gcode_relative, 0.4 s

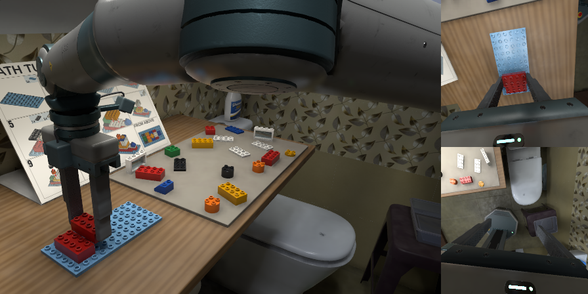R 406 -167 322, 0 0 -100, 0 -100 0, 128. L 514 660 43, -1 0 -100, -97 -23 1, 62. Camera 32 829 385, 66 -65 -38, -68 -73 5

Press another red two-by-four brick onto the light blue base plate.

T2 G91 G1 X-0.2 Y0.6 Z-9.4 A0.0 B0.0 C0.0 S52.7
